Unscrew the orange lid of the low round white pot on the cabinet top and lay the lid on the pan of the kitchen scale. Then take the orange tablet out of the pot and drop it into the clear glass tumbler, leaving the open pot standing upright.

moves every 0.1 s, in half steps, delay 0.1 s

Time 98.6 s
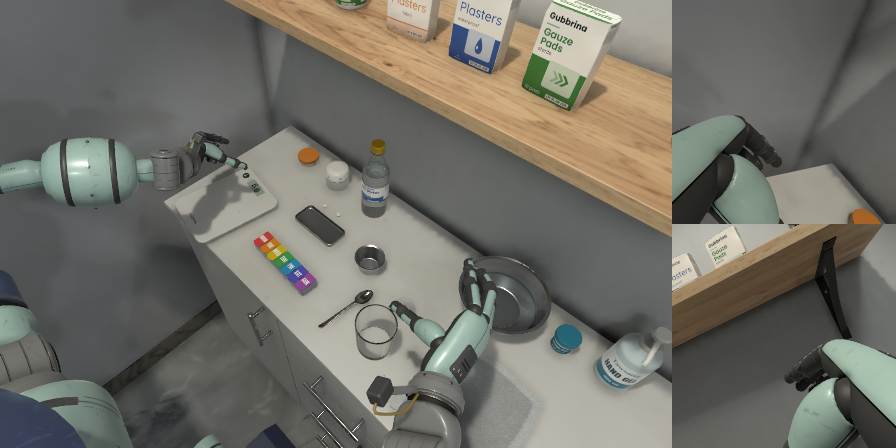C551 R530631326481533592588463531096t515488623i521606624m504606625r487607622e538684219 L432666437565564541554500416061t515505625i515401626m506457574r490460566e338632357

L458480465
L462484466
L464480466
L457474462
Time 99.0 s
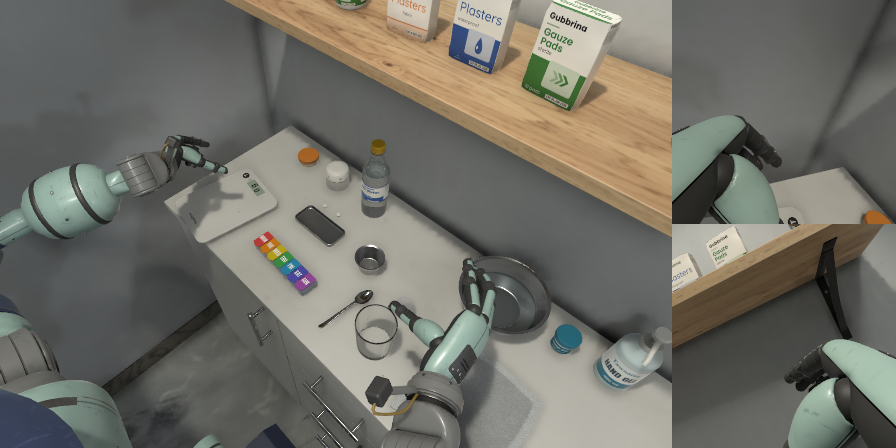C551 R530631326481533592588463531096t515488623i521606624m504606625r487607622e538684219 L424662431565564542554500416061t515505625i515401626m506457574r490460566e333651348

L450472456
L462480466500500500500
L482490484
hold
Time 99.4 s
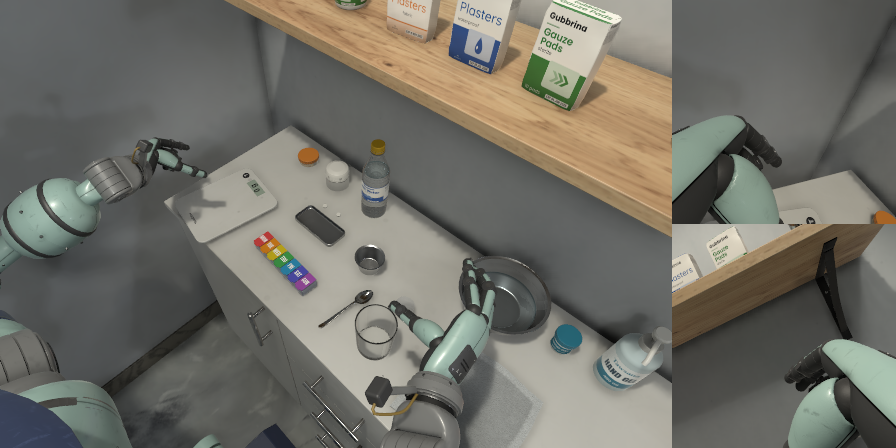C551 R530631325481533592588463531096t515488623i521606624m504606625r487607622e538684219 L417659424565563542554500416061t515505625i515401626m506457574r490460566e331659341

hold
hold
hold
hold
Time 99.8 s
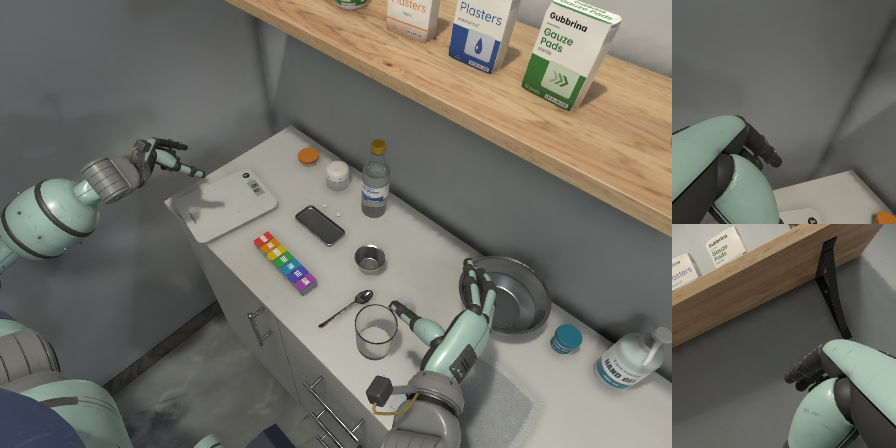C551 R530631326481533592588463531096t515488623i521606624m504606625r487607622e538684219 L417659425565564542554500416061t515505625i515401626m506457574r490460566e331659341

L498500501e509488519
L496504507e513492520
L492508512499498498500e515492521
L490510518499494496500e518496522
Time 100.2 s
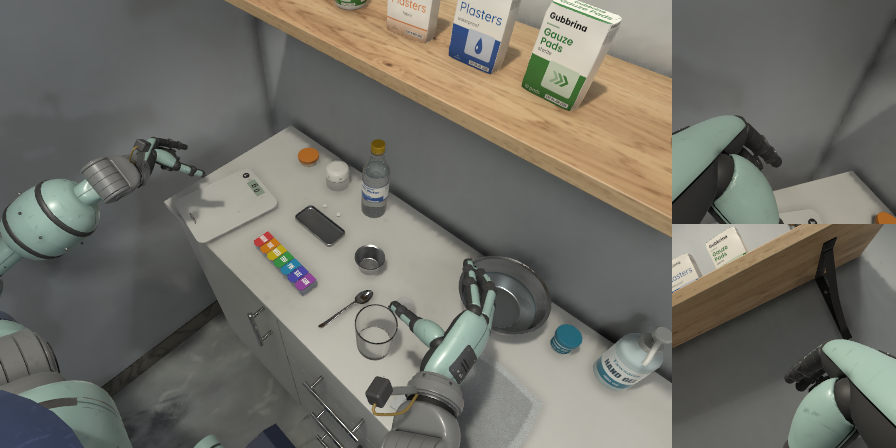C551 R530631326481533592588463531096t515488623i521606624m504606625r487607622e538684219 L416659426565564542554500416061t515505625i515401626m506457574r490460566e332661341

L491514524499494496500e522502523
L493520529499494496500e526508524
L494524536497494495500e530514526
L497526539497494495500e538518528
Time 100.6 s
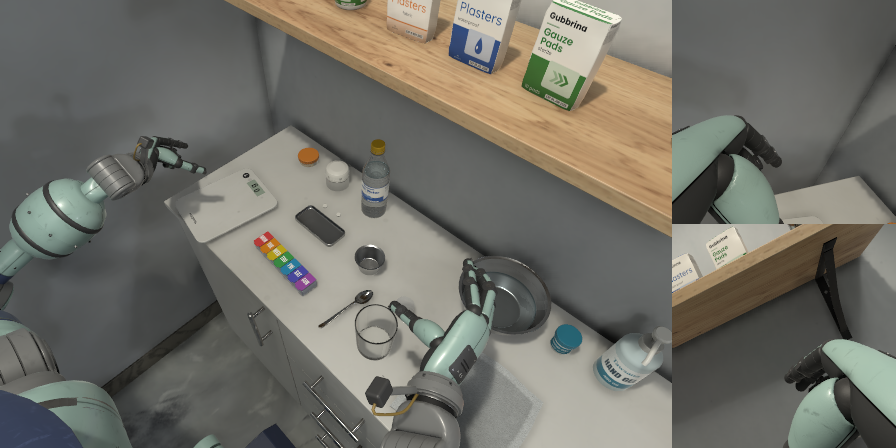C551 R530631326481533592588463531096t515488623i521606624m504606625r487607622e538684219 L415663432565562544558498419061t515505625i515401626m506457574r490460566e336666343

L503532538497494495500e543520530
L511534541497494495500e549522531
L519538541497496495500e557524533
L530536540497496497500e565524536
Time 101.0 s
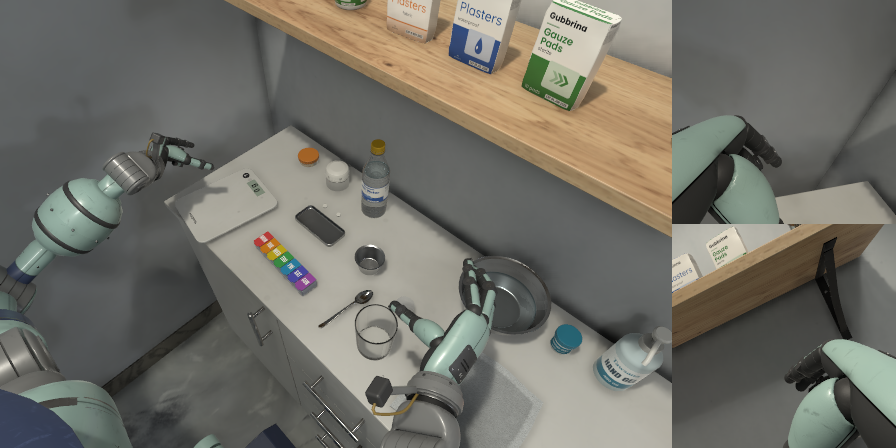C551 R530631326481533592588463531096t515488623i521606624m504606625r487607622e538684219 L417670442565561545561494421061t515505625i515401626m506457574r490460566e344671346

L539536539497498497500e570524537
L547532537e577522537
L557530533498502499500e581520536
L564522531500504500500
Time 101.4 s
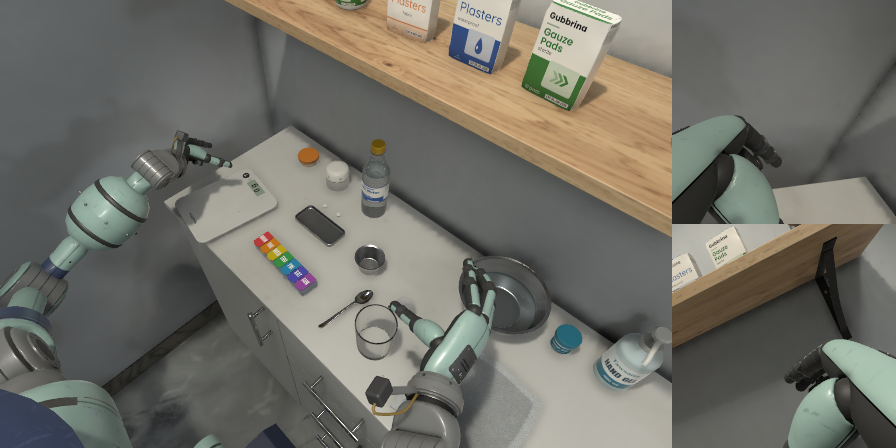C551 R530631326481533592588463531096t515488623i521606624m504606625r487607622e538684219 L428678451565561544562491422061t515505625i515401626m506457574r490460566e356676352

L569516529501504502500
L570508523501506502500
L571502521503506503500e583498535
L568498518503506503500e578492531
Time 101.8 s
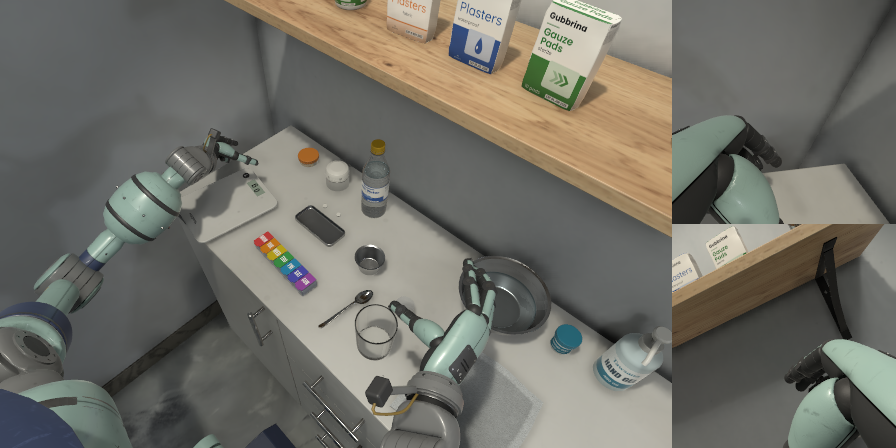C551 R530631326481534592588463531096t515488623i521606624m504606625r487607622e538684219 L441681457566562542559492419061t515505625i515401626m506457574r490460566e370676358

L563492514505506506500e575490528
L557488511505506506500e572490523
L550488508505506504500e565490521
L540486506503504503500e558488517
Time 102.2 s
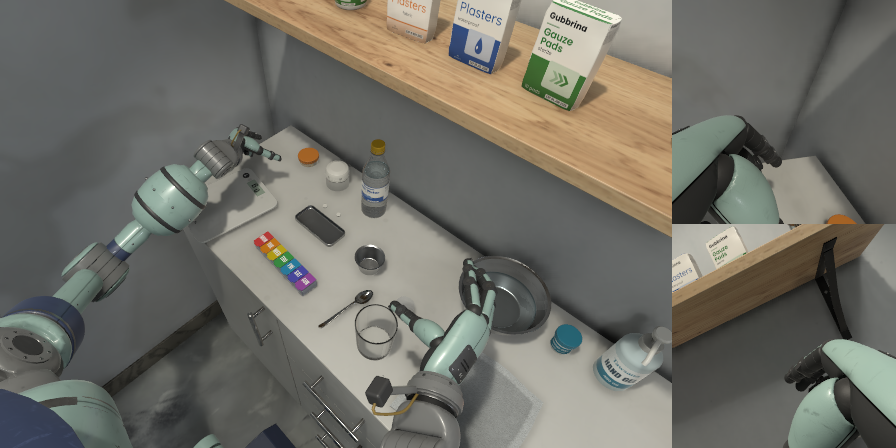C551 R530631326481533592588463531096t515488623i521606624m504606625r487607622e538684219 L456679460565563541555498416061t515505625i515401626m506457574r490460566e380674362

L530488503503504503500e550490515
L520490502e541492510
L509496498
L501496498
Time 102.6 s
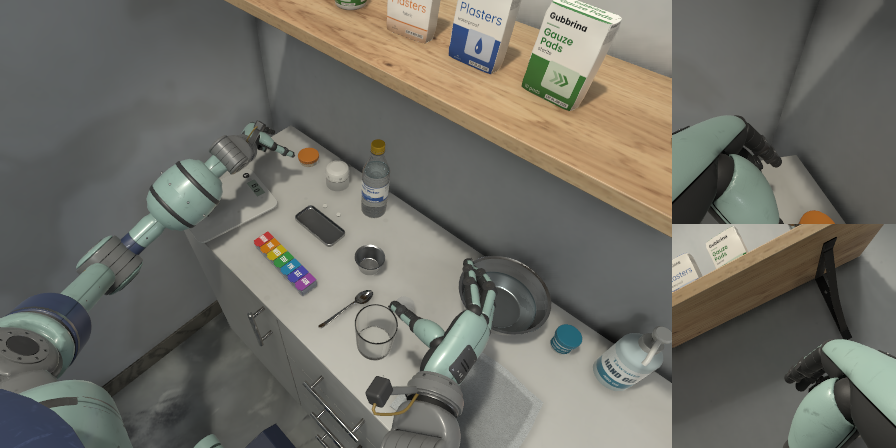C551 R530631326481533592588463531096t515488623i521606624m504606625r487607622e538684219 L461678461565564541553500415061t515505625i515401626m506457574r490460566e384673364

hold
hold
L505516504502500501500t500499500i500501500
L516536509t500496500i500504500
